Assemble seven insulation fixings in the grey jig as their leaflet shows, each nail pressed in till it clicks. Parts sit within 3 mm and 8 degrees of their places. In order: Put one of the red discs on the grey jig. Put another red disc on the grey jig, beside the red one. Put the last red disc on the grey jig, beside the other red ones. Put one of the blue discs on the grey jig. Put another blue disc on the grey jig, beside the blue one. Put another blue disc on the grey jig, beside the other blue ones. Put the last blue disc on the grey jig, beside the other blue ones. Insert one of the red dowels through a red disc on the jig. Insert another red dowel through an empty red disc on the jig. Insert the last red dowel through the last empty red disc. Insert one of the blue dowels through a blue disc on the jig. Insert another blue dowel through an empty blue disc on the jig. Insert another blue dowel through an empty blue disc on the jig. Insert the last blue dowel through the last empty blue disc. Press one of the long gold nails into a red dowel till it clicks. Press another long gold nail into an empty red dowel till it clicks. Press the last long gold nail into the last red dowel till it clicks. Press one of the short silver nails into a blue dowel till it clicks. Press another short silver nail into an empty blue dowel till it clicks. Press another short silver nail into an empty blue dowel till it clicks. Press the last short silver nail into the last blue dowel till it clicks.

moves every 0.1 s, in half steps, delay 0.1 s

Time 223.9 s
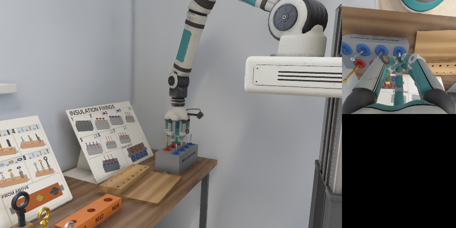C509 R508575545500600500403500475000t500492645i508497644m505505644r496506644l493498644e536421509

R503524497t500512492i489505493m489483485r510485487l517505488
R503518497
R505512496t500513492i485506489m489486488r511485487l515505489
hold
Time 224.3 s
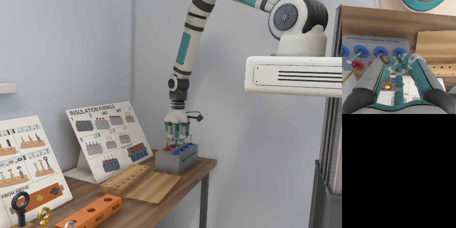C509 R508577545500600500403500475000t500492645i508497643m505505644r496505644l494498643e536423509

hold
R503506497
R503502497t500510494i489504493m492490492r508489491l512504492
R503502497t500503498i496502497m497496497r503496497l504501497
Rt500499500i501500500m501500500r499500500l500499500
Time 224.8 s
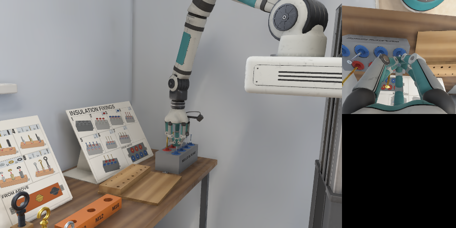C509 R508577545500600500403500475000t500492645i508497643m505505644r496505644l493498643e536422509

hold
Rt500499500m501501500r500501500l499500500
Ri501500500r500501500
Rt500497500i503499500m501503500r499503500l497499500
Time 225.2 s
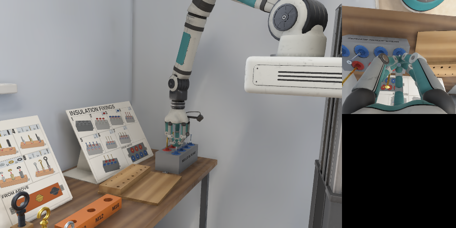C509 R508577544500600500403500475003t500490645i510496644m506507644r495507645l491497644e536422509

R503500497t500491500i509497501m503507501r496507500l491497501
Rt500490501i511497502m505508502r495508501l489497502
Rt500493501i508498502m503506502l491498502
R502494499i504499502m502503502l496499502
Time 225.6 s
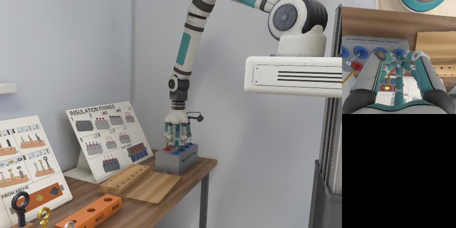C509 R509577544500600500403500475019t500481646i519494645m510514646r491514645l482495645e536422509

R502476499t500496500i505499501m503504501r497504501l495498501
R502454499t500493500i507498501m505507500r495506501l493497501
R501432502t500490500i510497501m507509500r493509501l490496500
R502416506t500489500i511496500m508510500r492510500l490496500
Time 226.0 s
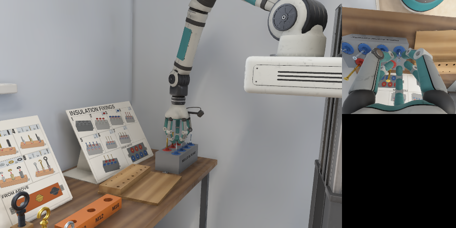C509 R509568544500600500403500475033t500474646i525492646m514520646r486520646l476492646e538416506

R501408519t500489500i511496500m508510500r492510500l489496500
R502410527t500489500i512496500m507510500r492510500l489496500
R501418530t500490500i511497500m507509500r493509500l489497500
R503428529i507498500
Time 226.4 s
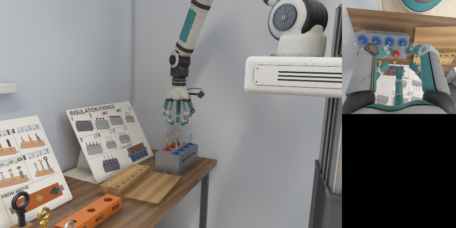C509 R509549550500600500403500475061t500461646i538488646m523531646r478531646l463488646e545405500

R502446523t500496500i503499500
R501462515m501502500
R500480506
hold
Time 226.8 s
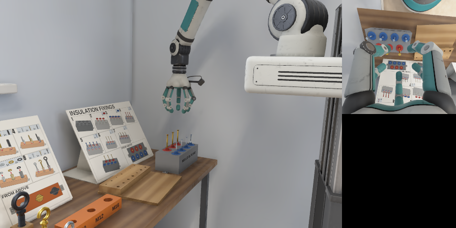C509 R509540553500600500403500475069t500457646i541487646m525535646r475534646l459487646e548401498

R502498499
hold
hold
hold
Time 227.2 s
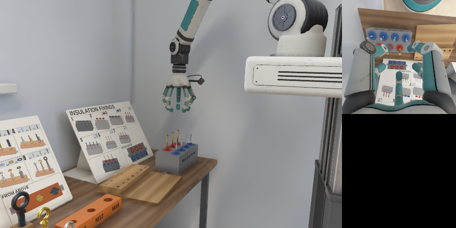C509 R509540554500600500403500475069t500457646i541487646m525535646r475534646l459487646e548401498

hold
hold
hold
hold
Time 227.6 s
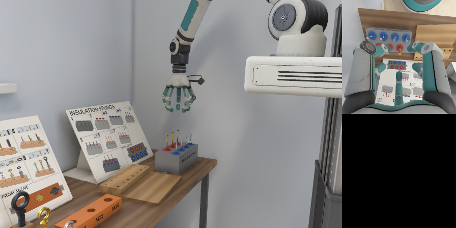C509 R509540554500600500403500475069t500457646i541487646m525535646r475534646l459487646e548401498

done
